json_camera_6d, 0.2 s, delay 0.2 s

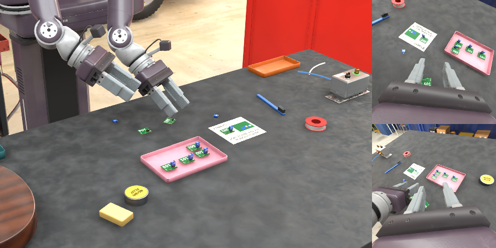R -128 -80 1364, 82 57 10, -22 47 -85, 44. L -22 -43 1482, 64 77 -2, -52 41 -75, 46. Camera 1585, 2 -88 -48
{"right": {"position": [-0.128, -0.080, 1.364], "rotation": [0.534, -0.674, -0.510, -0.222, 0.471, -0.854], "gripper": 0.044}, "left": {"position": [-0.022, -0.043, 1.482], "rotation": [0.564, -0.494, -0.662, -0.518, 0.413, -0.749], "gripper": 0.046}}

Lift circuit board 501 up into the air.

{"right": {"position": [-0.128, -0.079, 1.363], "rotation": [0.534, -0.674, -0.510, -0.222, 0.470, -0.854], "gripper": 0.044}, "left": {"position": [-0.042, -0.033, 1.515], "rotation": [0.612, -0.543, -0.575, -0.383, 0.432, -0.816], "gripper": 0.046}}
